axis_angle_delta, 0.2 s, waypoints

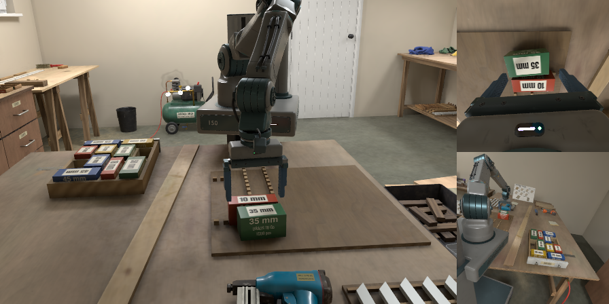R 655 153 107, 0 -1 -100, 33 -94 1, 110. Base. Camera 1427 267 485, -92 -21 -34, -21 98 -3

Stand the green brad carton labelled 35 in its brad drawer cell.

position: 0.7 1.3 0.0; rotation: 0.86 0.48 -0.17 0.5
base: 0.0 0.0 0.0
